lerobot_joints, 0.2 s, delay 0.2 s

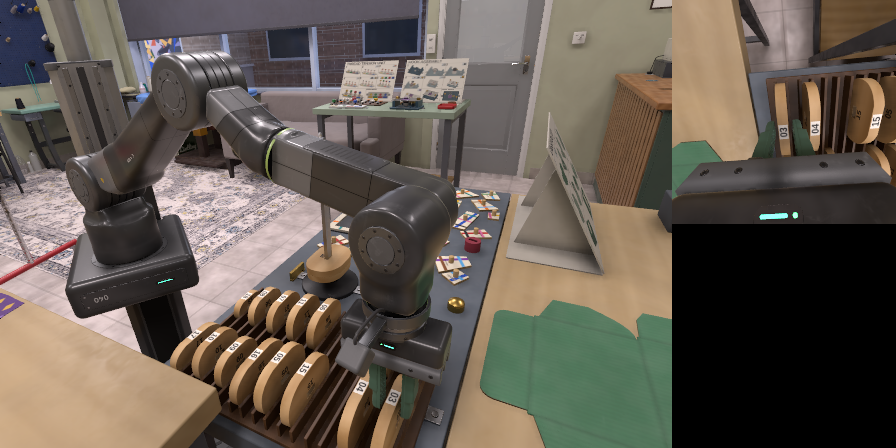R joints -28 70 30 0 80 -98, 740 283 75, -1 0 -100, -82 -58 1, 24. Torso joints 432. Base. Camera 998 94 464, -81 40 -43, 46 89 -5
{"j1.pos": -27.7, "j2.pos": 70.3, "j3.pos": 30.2, "j4.pos": 0.0, "j5.pos": 79.7, "j6.pos": -97.6, "grip.pos": 22, "t1.pos": 431.6, "forward.pos": 0.0, "left.pos": 0.0, "turn_left.pos": 0.0}

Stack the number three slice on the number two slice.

{"j1.pos": -27.7, "j2.pos": 70.4, "j3.pos": 29.9, "j4.pos": -0.1, "j5.pos": 79.9, "j6.pos": -97.6, "grip.pos": 0, "t1.pos": 431.6, "forward.pos": -0.1, "left.pos": -0.1, "turn_left.pos": 0.0}
